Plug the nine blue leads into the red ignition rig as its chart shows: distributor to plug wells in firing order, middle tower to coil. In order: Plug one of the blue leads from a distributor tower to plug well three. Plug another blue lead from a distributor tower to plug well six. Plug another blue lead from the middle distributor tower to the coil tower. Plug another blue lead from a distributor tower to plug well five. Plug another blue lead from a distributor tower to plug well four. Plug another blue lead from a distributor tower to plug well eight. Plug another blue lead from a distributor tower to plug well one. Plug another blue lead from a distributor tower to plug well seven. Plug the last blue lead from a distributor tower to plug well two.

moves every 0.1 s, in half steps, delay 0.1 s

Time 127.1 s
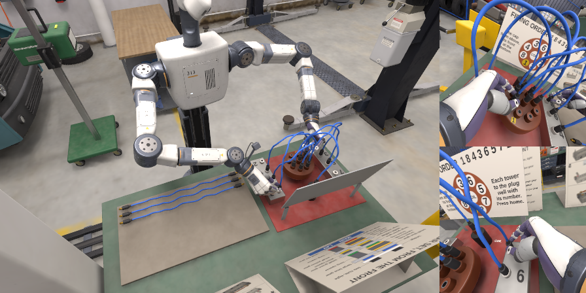C547 R555705381575564515521499402003t515534624i516560626m506545563r490543556l478542550e435654388 L592696420439548437428500569003t516465624i516438627m507455563r490457556l478458551e602648546

Rt500498499i499504499 Lt500504499i499495499m500500502r500501502l500501501
Ri499503500 Lt500504500i499497499m500502506r500500504l501503503
Ri500501500 Li499500500m500501504r500501504l501502505
Rt500498500i500499500m500500502r500499502l500499501 Li500502500m499501507r500503504
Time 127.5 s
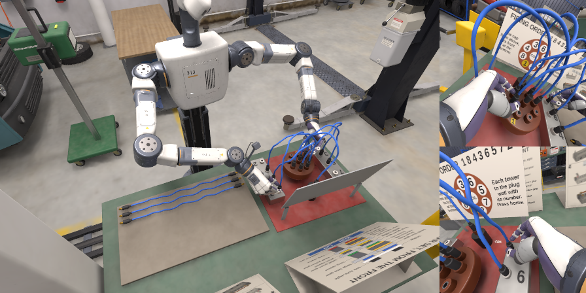C547 R555705381575564515521498402008t514532623i515565625m506545563r490543556l478542550e435653388 L592695420440548436428500569009t515469624i515434625m507456567r490457559l478461553e602647546

R496496499t500498501i500499500m500498504r500498504l500499503 L500498502r500503504e509478494
R487486497m500497506r501497505l501498506e495496497 L509488510m499500505r500501504l500499503e514442490
R478476495m500499507r500499506l500500504e479478489 L519478518i500501500m500500502r500500504e514430497
R467478500l500500502e485482491 L520468522m500500502r500500502l500500502e506434507
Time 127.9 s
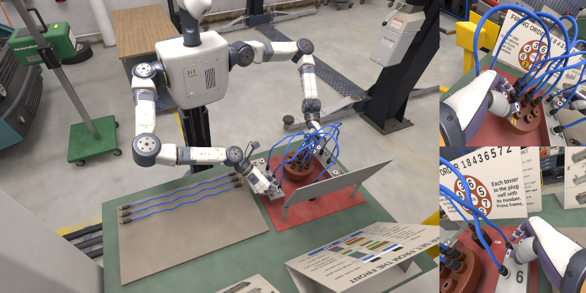C547 R554703381575564515521498402009t514530624i515564626m507542568r490540560l478540555e434653388 L593694421439548436428500569010t515470624i515435626m506456572r490460564l478460557e604643544

R456480507t501500500m500500503r500500504l500500502e459482492 L512458522r500500502l500500501e500446516
R438490514m500500502r500500502e470494497 L501440520l500500501e495446522
R417500521m500500502r500500502e419502498 L486428518
R400504521500498502500l500500502e404502504 L473420515502502500500
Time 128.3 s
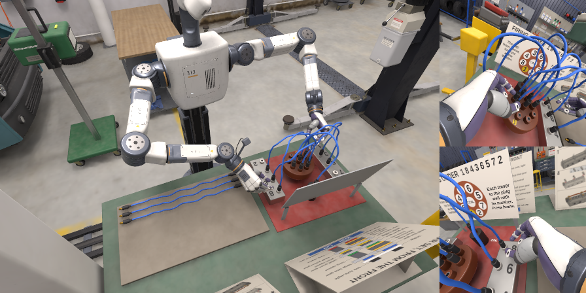C547 R543700382575564515521498402009t515530624i515564626m507543572r490541565l478540557e426649386 L595684426440548436427500569009t515470624i515436626m506457574r490460566l478460559e604630547

R391506520499498504500m500501502r500500501e397498510 L460428512503502497500l501501501
R390508516498498509500e404484512 L451442509507504494500
R393504509498500515500l501499501e408472513 L448452505510508489500
R393502503495500522500e415458516 L443466504514512484500e495458495
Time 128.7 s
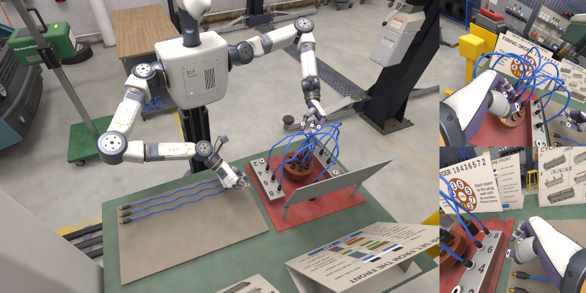C547 R521701386573567515522498402009t515530624i515564626m507543574r490541566l478540559e406648388 L587670428440552439429500570009t515470624i515436626m506457574r490460566l479461560e601621552

R397504500496498524500e424454517 L438476499518516481500
R400504495495498528500e430448518 L435484496521516476500
R405502491495498530500e439450520 L434490494522516474500
R411502490493496531500e448454522 L438496493522516474500
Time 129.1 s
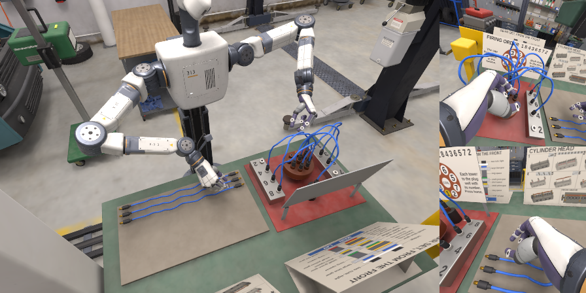C547 R500702386560579512522499402009t515530624i515564626m507544574r490541566l479539559e390639391 L575666428444568453436500577009t515470624i515436626m506457574r490460566l479461560e602616550

R416502488493496529500e450456523 L441502495522516474500e520664447
R418502486495496528500 L440506493520514472500
R416502484495496530500 L437508489519514470500
R413504483493496531500 L432514486519516468500
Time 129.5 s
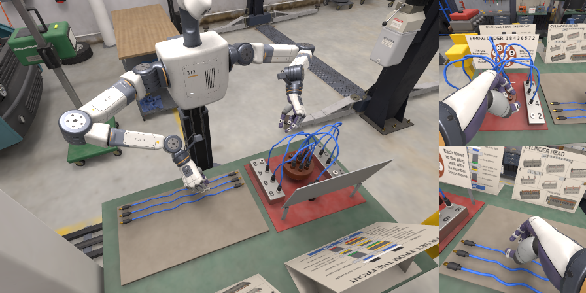C547 R482703383542590510525499403009t515530624i515564626m507544574r490541566l479539559e379631396 L563667428454583469444500583009t515470624i515436626m506457574r490460566l479461560e605644540

R415504483493496529500 L430518485519516468500
R417504482493498529500 L430520483519514468500
R419502482493498529500 L432524482517514469500e482528366
R420504479493496529500 L433528482516514467500
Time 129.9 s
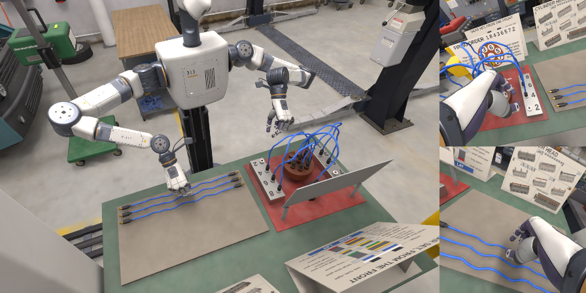C547 R463704379523597506527499404009t515530624i515564626m507544574r490541566l479539559e369627403 L549671425471594485454500589009t515470624i515436626m506457574r490460566l479461560e604661514

R422504479492496527500e462506537 L436530483514514467500
R422504477493496529500e462518537 L433532480514514467500
R422504477491496529500e468512535 L432534478514512467500e460490384
R421506475491496529500 L434538476514510465500e462466384
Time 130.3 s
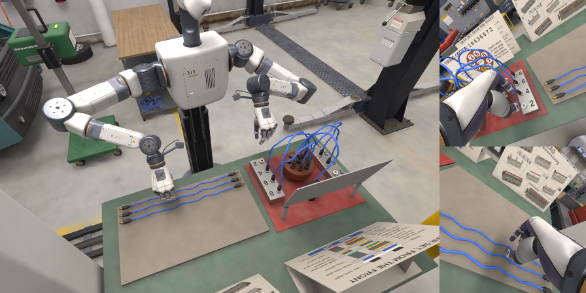C547 R447704375503600501530500405009t515530624i515564626m507544574r490541566l479539559e361628411 L537678422492600497463500593009t515470624i515436626m506457574r490460566l479461560e597665489

R425506474489498530500 L438542475513508464500e456450385
R427508473490498532500 L441544472513504464500e447452390
R430508475490498534500 L443546471512502466500e432452396
R429510473490498534500 L446550466512500466500e426456403
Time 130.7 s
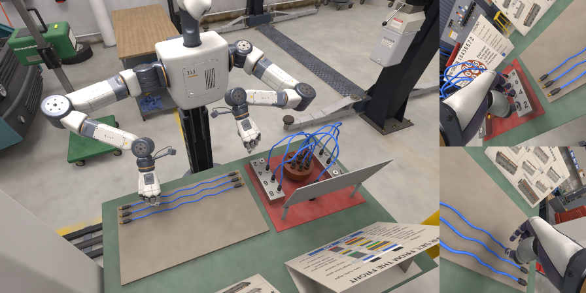C547 R430706369482598494532500405009t515530624i515564626m507544574r490541566l479539559e356629416 L525686417517598506467500594009t515470624i515436626m506457574r490460566l479461560e588657465

R431510472488498534500 L447556462512500466500e415458410
R426512467488500532500e491512513 L450564451512500466500e408454416
R425514464489500530500 L456570441511502470500e407450427
R431516466491500523500 L472568437507500480500e418458445
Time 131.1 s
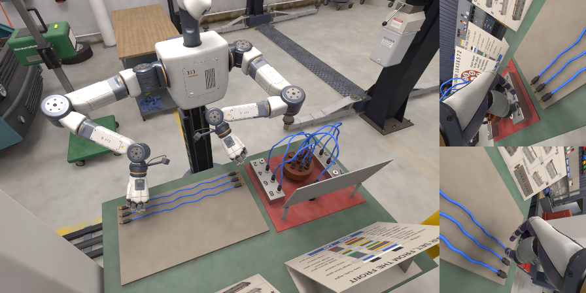C547 R415708363460591486533500405009t515530624i515564626m507544574r490541566l479539559e354630418 L516698408540590514467500594009t515470624i515436626m506457574r490460566l479461560e571648447

R449514470495500514500 L488558439503500489500e447484470
R465512478 L504546450e475508490
R482508486 L509534461e491512498
R492504492 L509520477
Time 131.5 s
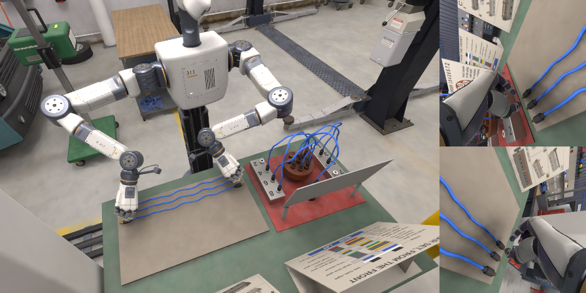C547 R404711357453587484533500405009t515530624i515564626m507544574r490541566l479539559e352631421 L514709397548586517467500594009t515470624i515436626m506457574r490460566l479461560e559643439

hold
hold
hold
hold
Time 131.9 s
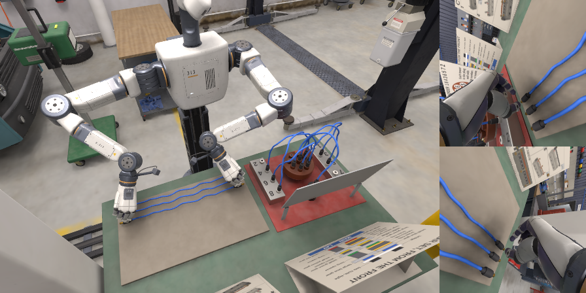C547 R404711356453587484533500405009t515530624i515564626m507544574r490541566l479539559e352631421 L515711395547587516467500594009t515470624i515436626m506457574r490460566l479461560e559644439

R503514503t500498500i500501500 L500514498t500501501i500499500
R503528503 L498528499
R503536503498502500500t500499500 L498536499t500501500
R502536501i500501500 L498536499
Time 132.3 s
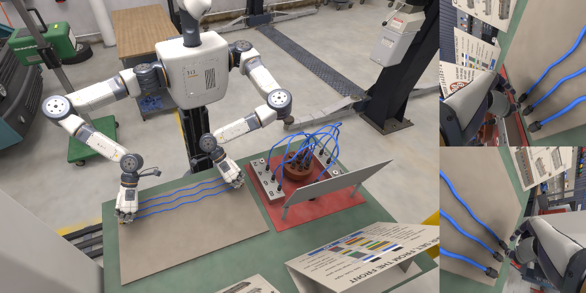C547 R404714357453587484533500405011t515528624i515565626m507544574r490541566l479539559e353632420 L514714394547587516467500594011t515471625i515435626m506456574r490460566l479461560e558646439

R500530500 L500530498
R500522500 L500522500
R500512502
hold
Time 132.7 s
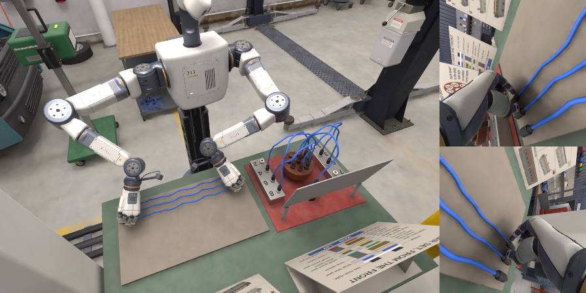C547 R404720357452586484532499405011t515529624i515565626m507544574r490541566l479539559e355633417 L514720394547587516467500594011t515472624i515435626m506456574r490460566l479461560e557650439

L500502500
hold
Rt500499501 L500502500
Rt500504501i500494500 Lt500495500i500506500
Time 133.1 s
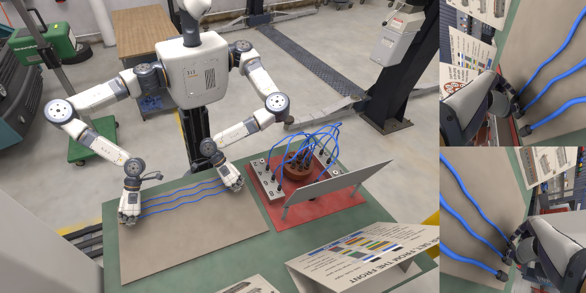C547 R404720357452586483532499405010t515529624i515565626m507544574r490541566l479539559e355633417 L514720394547587516467500594011t515472624i515435626m506456574r490460566l479461560e557650439

Rt500504500
Rt500506500i500494500 Li501507499
Rt501507500i501494500 Lt500496500i501509499
Rt501502499i501497499 L500502502502500500500t500501500i501509499
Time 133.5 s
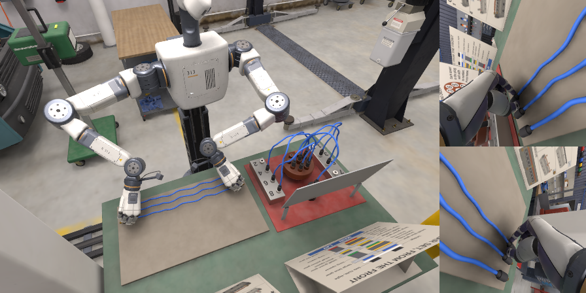C547 R405720357452586484532499405005t514532625i515560626m507544574r490541566l479539559e355633417 L514720394547587516467500594005t515467624i515438626m506456574r490460566l479461560e557650439

Rt502511496i502489496m500500498r500500499l500500499 Lt500499500i500504499
Rt503520492i504480491m500500497r500500497l500500497 Lt501490497i502512496m500500499r500500498l500500499
Rt502519493i503481492m500500497l501500497 Lt503479493i504520492m500500497r500500497l500500497
Rt502519493i503479491m500500497r500500497 Lt503474489i505525488l501500497
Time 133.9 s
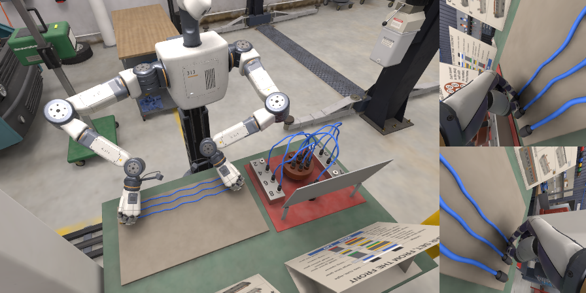C547 R404720357452586483532499405002t515534624i517559626m507544572r490540564l479539558e355633417 L514720394547587516467500594004t515467624i516441626m506456574r490460565l479461559e557650439

Rt502521492i503477490m500500497r500500497l501501498 Lt503476490m500500497r500500497
Rt502514495i503484494m500500497l501501498 Lt502476490i504527488m500500497r500500497l501499497
Rt502510497i502489496m500500497r500500497l500500498 L500502500t502479492i504523490m500500497
Rt502513496i502486495m500500497r500500497l500500498 Lt503477491i505525489m500500497r500500497l500500498
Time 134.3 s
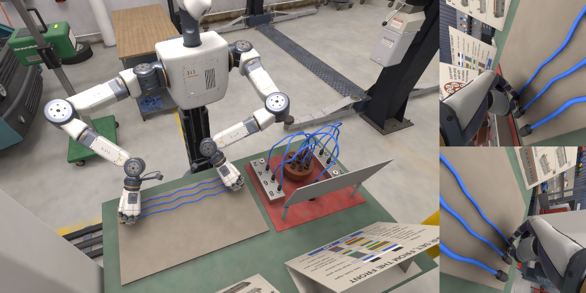C547 R404720357452586483532499405003t515534624i516559625m507544569r490540561l479540555e355633417 L514720394547586516467500594002t515465624i516441626m506456570r490460562l479461555e557650439

Rt502511497i502488496m500500497l500500498 Lt503475490i504526488m500500497r500500497l500500498
Rt501511497m500500497r500501497l500501498 Lm500500497l500500498
Rt502512496m500500497l500501498 Lt504475490m500500497r500499497l500499498
R500498498t502515495i502485495 L500498498
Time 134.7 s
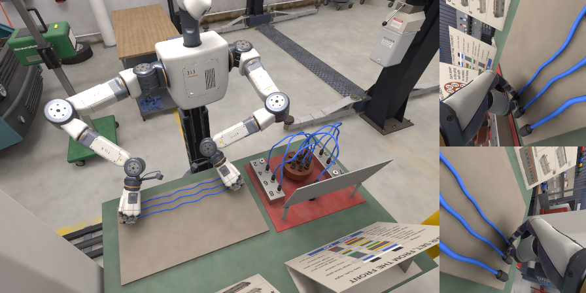C547 R404720357452586483532499405003t515533624i516559625m507544565r490541558l479540552e355633417 L514720394547586517467500594002t514465624i516441626m506456566r490460559l479460553e557650439

R500482498t502513496i502488496m500501498r499501499l500501499 L500484498m500499497l500499499
R494466501t501511497i501489496 L496466501t504479492i504522491r499499499l500499499
R478462512501500498500r500501499 L481460513499500502500t503486496i503515495e496476493
R469464524502500493500r500502499 L470464526497500505500t502489497i502513496r500499499l500499499e497484495
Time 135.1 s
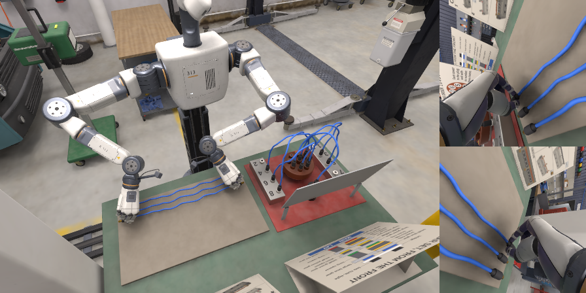C547 R404716357453587484532500405004t515533624i516559625m507545563r490542556l478541551e354632419 L514716394547587517467500594003t515466624i516441626m506455563r490459557l478459551e557648439

R478466535506500484500 L478466537495500514500r500498499e520492507
R498466540508500475500 L502466539492500525500e556494525
R520468538510500468500 L526470539490500532500t502486495e583492541
R536470536512500466500 L538474536489500536500t502483494i502516494e594494554
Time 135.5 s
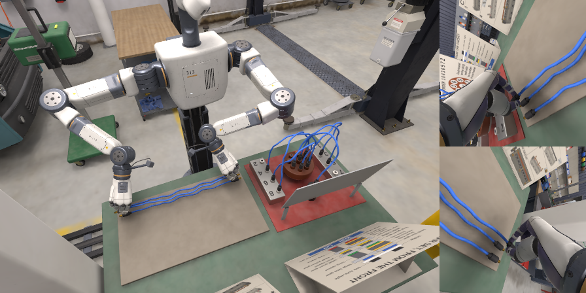C547 R401709364464593488532500405004t515533624i516559625m507545563r490543556l478541551e346632432 L510709401536593512467500595004t515467624i516441626m506455563r490457556l478458551e562646440

R546474536511500464500 L542478535489500536500t502481493i503518493
R551476537511500464500 L543478532489500536500t502484495i503516494
R557478537511500464500 L545478530489500536500t501488497i502512496
R565478537513500464500 L551478530489500536500t501487496i502514495
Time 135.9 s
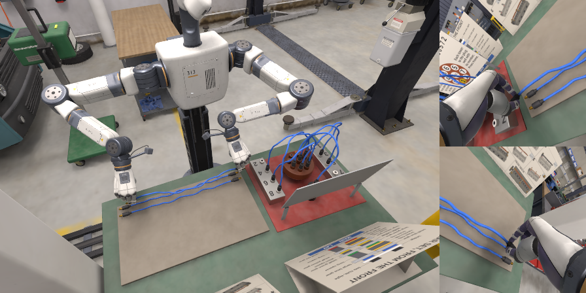C547 R412704372488599495532499405004t514533624i516559625m507545563r490543556l478541551e342632440 L518704408512599504467500595003t515466624i516441626m506455563r490457556l478458551e581645453

R576478538513500464500 L555480531489500536500t502488496i502512496
R585478540513500464500 L560480532489500536500t502487496e579492624
R590480543511500464500 L562482532489500536500e569488633
R591480543511500464500 L563482529489500536500e559486642
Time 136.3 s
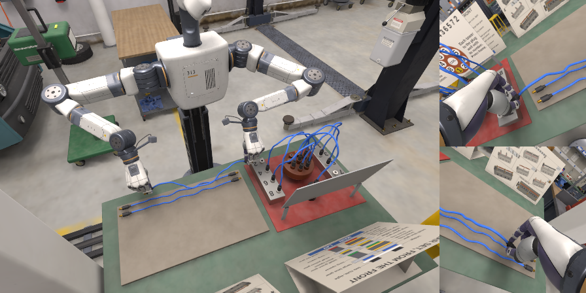C547 R428699380514599504531500405004t514533624i516559625m507545563r490543556l478541551e342632441 L529700414487599495467500595003t516466624i516441626m506455563r490457556l478458551e599645476

R593482542512498466500 L561484528490500534500e543488638
R597482541512498468500 L560484526490500532500e532482632
R599484539510500468500 L558486524490500532500e519478621
R598484537510500468500 L558488524490500532500t501486495i502514495
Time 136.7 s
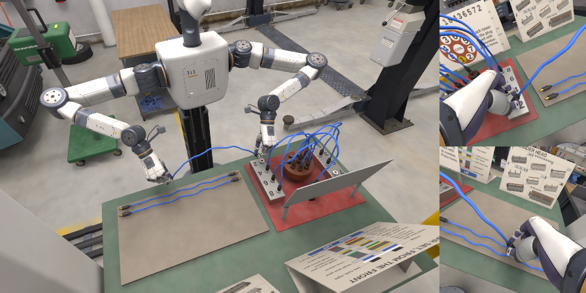C547 R449695389536592512532500405004t514533624i516559625m507545563r490543556l478541551e345632433 L540696419464593488467500595003t516466624i516441626m506455563r490457556l478458551e608642504

R598486537511500470500 L558490524490500532500t501487496i502512496
R600488536511500470500 L556490525489500530500
R602488534509500471500 L553490523491500529500
R601488532510500473500 L551492522490500527500
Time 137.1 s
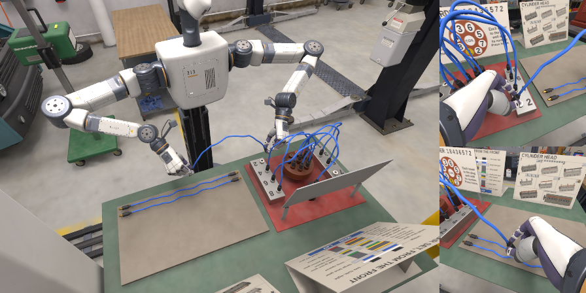C547 R470692397554582518532500405004t514533624i516559625m507545563r490543556l478541551e354631418 L551694424446582482468500595003t516466624i517441626m506455563r490457556l478458551e609637525

R590490529508502475500e567520431 L548492519492500525500
R581492527507504478500 L543494516493500522500
R576492524507504480500 L539494515493500520500
R576492524508502482500 L537496515492500518500
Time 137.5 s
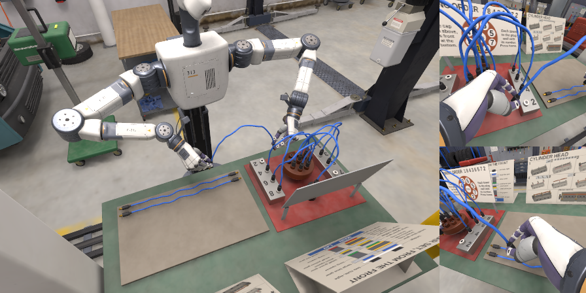C547 R488690403567571522531500405004t514533624i516559625m507545563r490543556l478541551e368635404 L560692428433570477468500595003t516466624i517441626m506455563r490457556l478458551e607634537

R576492524506504482500 L539498515494500518500
R584490528504506483500e586544455 L543498516494500518500
R594490530504506483500t503512496e605546457 L552496518494500518500
R587490525505506486500e599542466 L549496514494500516500
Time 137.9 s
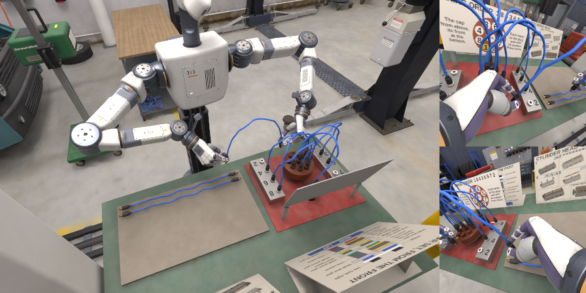C547 R505688408576561522528500404004t514533624i516559625m507545563r490543556l478541551e383644395 L568691431425561474467500594003t516466624i517441626m506455563r490457556l478458551e606633542

R565492520504506491500e575532479 L540498510495500512500
R547494515500504494500t502511497e559522487 L529498509496500507500
R540494512500504494500t501511497e553520490 L525498510497500505500
R540494512500504494500e552520493 L525498508499500504500
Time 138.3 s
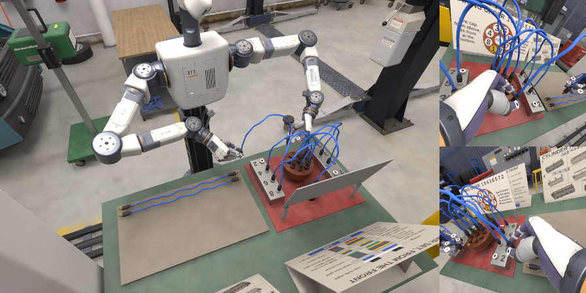C547 R519686412581555521525500403004t515533624i516559625m507545563r490543556l478541551e400650390 L576690433421554472467500594003t516466624i517441626m506455563r490457556l478458551e605632544

R536496511501504496500e545518497 L522500507499500504500
R529498507e533520502 L518500506
R522498505500502500500e523520502 L516502506
R518496508e521520503 L516498504e500502502
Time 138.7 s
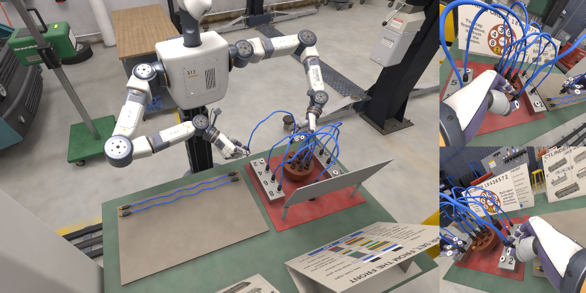C547 R526685414582553519523500403004t515533624i516559625m507545563r490543556l478541551e409654389 L580690435419552472467500594003t516466624i517441626m506455563r490457556l478458551e605633545

R518496506500502498500e522520505 L514500505500500502500e499504502
R520496505500502498500 L514502505e499504502
R522498505e514508498 L516502504e496512507
R522498507502502500500e527508501 L517500504498498500500e496512507
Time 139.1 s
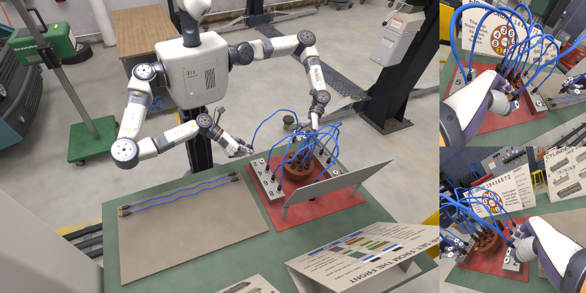C547 R529684415583553518522500402004t515533624i516559625m507545563r490543556l478541551e413658389 L583690436419551472467499594003t516466624i517441626m506455563r490457556l478458551e604633546

R520496505502504500500e529506501 L518504506e496514509
R520498507500504500500e531508498 L521504509499498502500e496514509
R540494510498504500500e552506501 L538500511498498500500e499506511
R570492517500508500500e590510506 L558502516500496500500e496506509
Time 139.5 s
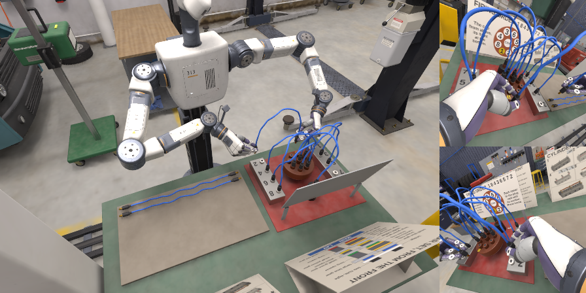C547 R534684417583552517519500402004t515533624i516559625m507545563r490543556l478541551e419659390 L586690437419550471466500594003t516466624i517441626m506455563r490457556l478458551e604635547

R594488521500510502500e617510513 L573502520501492498500e491518515
R607488524499512502500e625522528 L578508523501490498500e488532519
R612488525499514502500e623536545 L576508522501488498500e486542518
R609494524500516502500t502514495i502486495e619528552 L568508516501488496500e487544514
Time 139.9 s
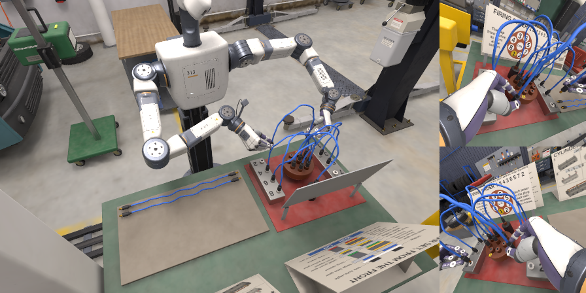C547 R553682421584553511513500401004t515533624i516559625m507545563r490543556l478541551e440662392 L601692441421552467461500592003t516466624i517441626m506455563r490457556l478458551e602639550

R605500516500514502500t502517494i503484494e612510552 L554510511501488496500e488540509
R601506509499514502500t502519494i503482493e600498551 L539510507501488496500e490528509
R589514500499512502500t503521492i504479491e578498548 L521510503501490498500e492518510
R564524494t503523491i504477490e550502535 L500516500501492498500e492518508
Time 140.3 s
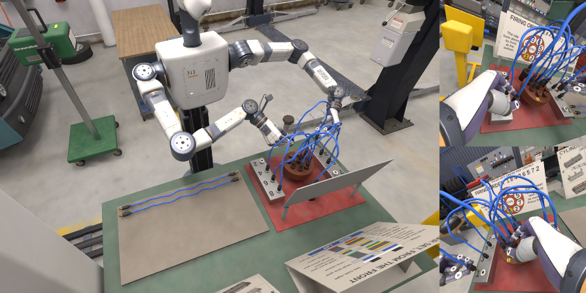C547 R575682423583555502503500400003t515534624i516559625m507545563r490543556l478541551e463665403 L612693443426554461454500589003t516466624i517441626m506455563r490457556l478458551e600646552

R537532493t503524490i504476489e522508521 L489522497e491526504
R515536494i502475489e504520515 L491528496e490536501
R501530496t506523491e495526514 L497524497e491536498
Rt506517494i501481492 L500518500
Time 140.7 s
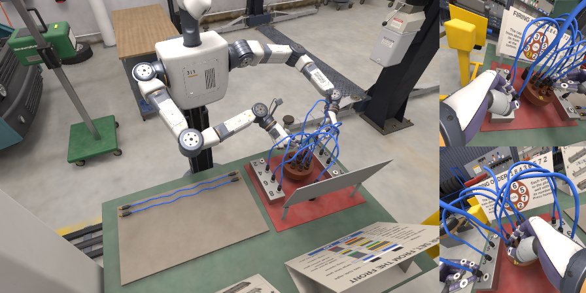C547 R582688422583555501501500400002t512535623i517559625m507545562r490543556l478541551e469667409 L611698442427555459451500587003t516466624i517441626m506455563r490457556l478458551e598651553

R500504500t506509498i501489496 L500506500
Rt505510497
Ri502489496
Rt501511496
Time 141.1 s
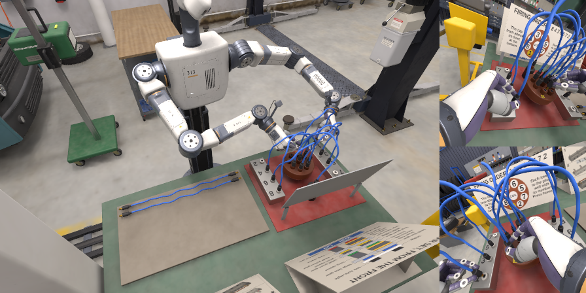C547 R582690422583555501501500400004t516533624i516559625m507545562r490543556l478541551e469669410 L611700442427555459451500587003t516466624i517441626m506455563r490457556l478458551e597654553

hold
hold
hold
R500504498496500501500 L500504502499500496500t502487496
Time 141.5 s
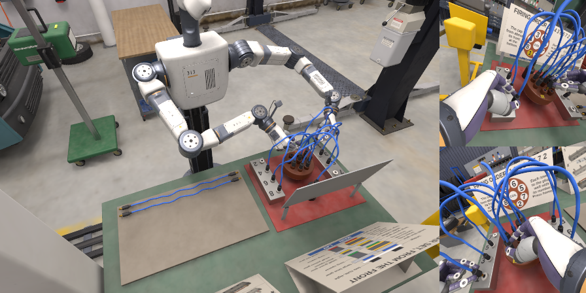C547 R582690422583555501501500400004t516533624i516559625m507545562r490543556l478541551e469669410 L611700442427555459451500587003t516466624i517441626m506455563r490457556l478458551e597654553

R498506499490500502500 L500508502496500493500
R498508500 L500510500
R500510500e499516511 L500510500
R502512500e495526514 L500510500
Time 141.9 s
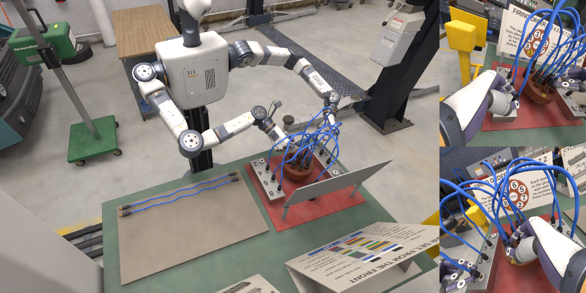C547 R582691422583556498501495400004t516533624i516559625m507545562r490543556l478541551e469669410 L611701442429556458451503587003t516466624i517441626m506455563r490457556l478458551e596656553

R500512500e495526514 L500512500
R500508500 L500508500
hold
R500502500t500511497
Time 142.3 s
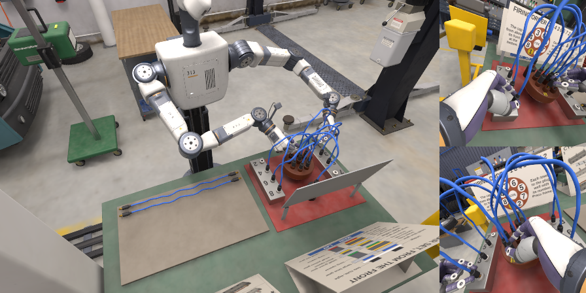C547 R582693422583556498501496400004t516533624i516559625m507545562r490543556l478541551e468673412 L611703442429556458451503587003t517466624i517441626m506455563r490457556l478458551e596657553

hold
hold
Rt500512497i502488496
Rt500514496i502486495
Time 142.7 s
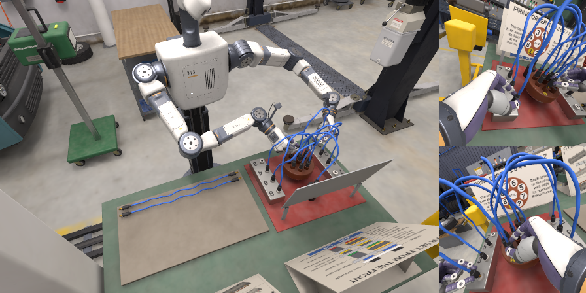C547 R582693422583556498501496400004t516533624i516559625m507545562r490543556l478541551e468673412 L611703442429556458451503587003t517466624i517441626m506455563r490457556l478458551e596657553

R500504500t501518494i503482493 L500504500t501485495i501515494
R502512501498500500500t502527488i505473487m500500501r500500501 L500512500500500502500t502481493i502519492
R502520501499500502500t503533484i506467482 L500522500503500503500t502478492i503521491
R503526503t504536482i507464479 L499528502t503474489i505525489
R505526503t504537480i508462477r500500499 L497528503t503470487i506528487
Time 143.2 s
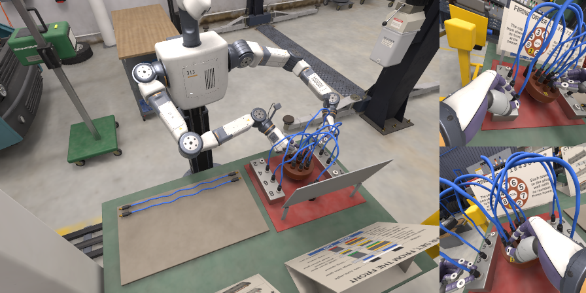C547 R581694422583556498501495400002t516535624i516558625m507545563r490543556l478541551e468674413 L611704442428556458451502587003t517466624i516442626m506455563r490457556l478458551e596658553

R505528505t503537481m500500499 L495530505t503467484i507532483
R505530505t503536481 L497530505t503464482i508535480
R507526504501500504500 L497532505t503462479i509539476
R505526505t504536480 L495526505
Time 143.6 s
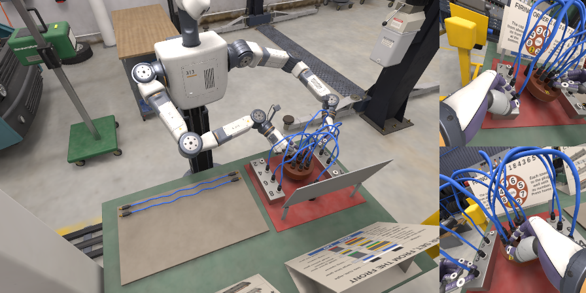C547 R582696423583555497501494400001t517536623i516559625m507545563r490543556l478541551e468675414 L611706443428556458451503587002t518465624i516441626m506455563r490457556l478458551e595661552

hold
R505524503 L497524503
R504514499 L498516500
R503506497 L500508498
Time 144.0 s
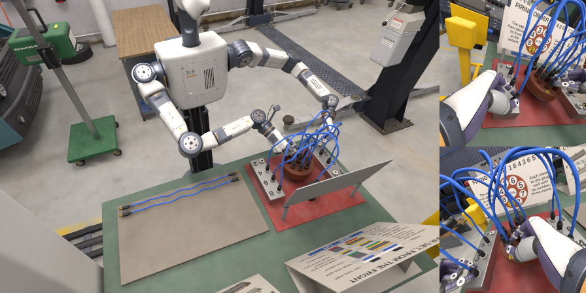C547 R581696423583556497501494400000t518537623i516560625m507545562r490543556l478541551e468675414 L611706443429555457451503587001t518464623i516440626m506455563r490457556l478458551e595661552

R503500495e500490494 L501502498
R503494495 L501496498
L501496498
R501496496
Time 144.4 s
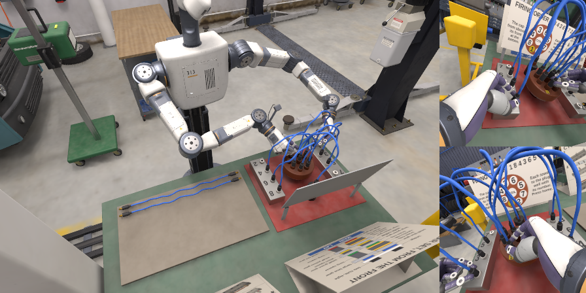C547 R582696423582557498501494400001t517536623i516560625m507545562r490543556l478541551e468674413 L611706443428556459451502587001t517464623i516441626m506455563r490457556l478458551e595660552

Lt504466483i508537480
Lt505462479i509540476
hold
Rt502520492i504479491 Lt502479492i504522491
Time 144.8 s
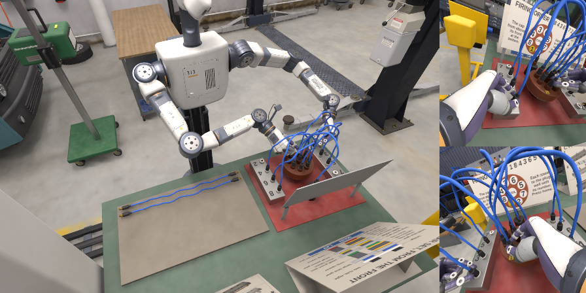C547 R582696422582557498501495400001t516537623i516560625m507545562r490543556l478541551e468674413 L611706442428556459451501587001t517464624i516441626m506455563r490457556l478458551e596659552

Rt500499500i500499500 Lt500500499i500501500
Rt500498500i499502500 Lt500502500i500498500
Rt500497500i499504500 Lt500503500i499496500
Lt501502500i500496500
Ri500502500
